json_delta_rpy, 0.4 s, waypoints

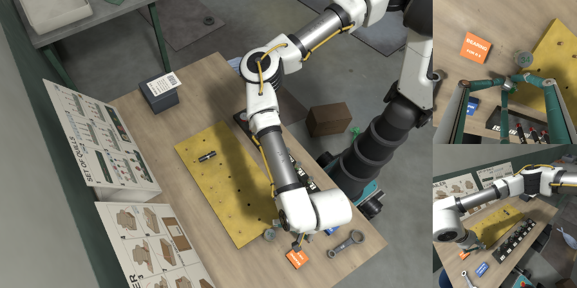R 479 43 34, 0 -17 -99, -4 -98 17, 22, tips 0 -9 198, 19 11 199, -18 10 199. Base. Camera 765 130 946, -25 -43 -87, -82 57 -4

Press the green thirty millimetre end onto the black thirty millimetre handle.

{"arm": {"position": {"x": -30.2, "y": -79.8, "z": 139.7}, "rotation": {"roll": 3.3, "pitch": 0.5, "yaw": 3.7}, "grip": 0.04, "thumb": {"thumb_x": 0.0, "thumb_y": 7.6, "thumb_z": -2.7}, "index": {"index_x": -11.4, "index_y": -6.3, "index_z": -3.5}, "middle": {"middle_x": 12.2, "middle_y": -5.8, "middle_z": -4.1}}}
